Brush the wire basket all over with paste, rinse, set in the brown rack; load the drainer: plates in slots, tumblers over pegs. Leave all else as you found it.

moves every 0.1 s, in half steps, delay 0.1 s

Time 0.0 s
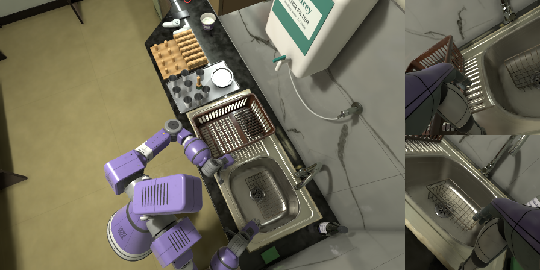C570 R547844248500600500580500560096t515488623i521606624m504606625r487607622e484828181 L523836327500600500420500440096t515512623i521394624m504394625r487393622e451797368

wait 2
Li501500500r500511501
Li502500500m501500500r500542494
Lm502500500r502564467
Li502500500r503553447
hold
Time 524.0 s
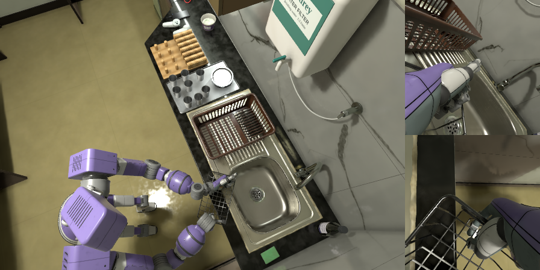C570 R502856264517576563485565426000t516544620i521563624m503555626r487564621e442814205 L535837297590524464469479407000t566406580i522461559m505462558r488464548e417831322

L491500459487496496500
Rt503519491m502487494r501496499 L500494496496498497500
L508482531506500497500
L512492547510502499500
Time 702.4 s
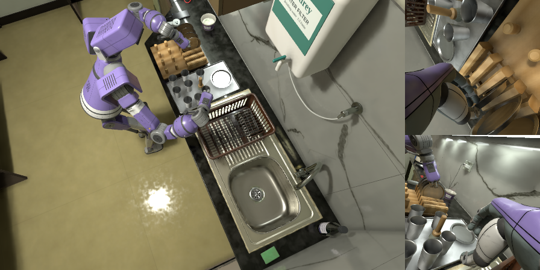C570 R492809420500590543533459585042t515518625i524575625m507575625r490540566e430821373 L462823536524565572439452563013t514467624i523440625m506438625r490458558e385790568

Li500493501r500501505
Lr500501505
Lr500501505
Lt500500501
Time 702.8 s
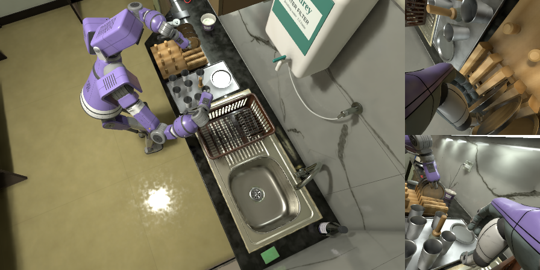C570 R492809420500590543533459585042t515518625i524575625m507575625r490540566e430821373 L462823536524565572439452563027t515474624i523433626m507432625r490459564e385790568

hold
L500498500
L498492500
L494482497
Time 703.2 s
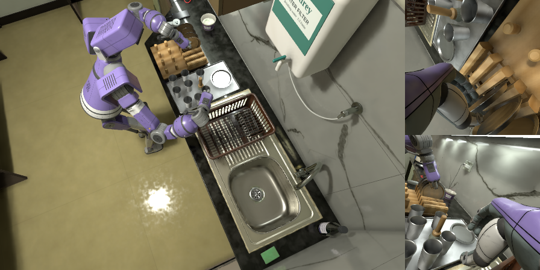C570 R492809420500590543533459585042t515518625i524575625m507575625r490540566e430821373 L462822536524565572439452563027t515474625i523433626m507432625r490459566e385790568

L485466494
L481452490498500500500
L484452482490496501500
L492458471482492500500e516480498
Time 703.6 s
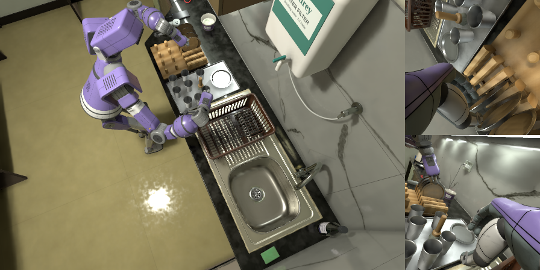C570 R492809420500590543533459585042t515518625i524575625m507575625r490540566e430821373 L458814534524567571438454564027t515474625i523433626m507432625r490459566e386787568

L511472460476490499500
L531488454469488498500
L551506453465486496500
L563518456465486496500
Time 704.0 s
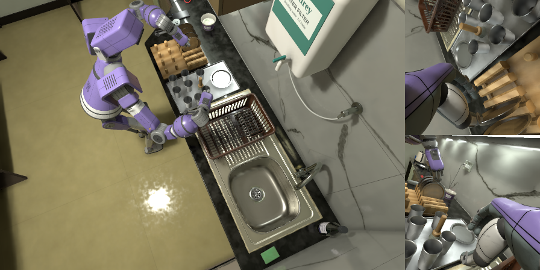C570 R492809420500590543533459585042t515518625i524575625m507575625r490540566e431821372 L464811524519580557432469567027t515474625i523433626m507432625r490459566e392787565

L573528457465488496500
L577536458465488496500
L580542460465488494500
L578546460467488494500
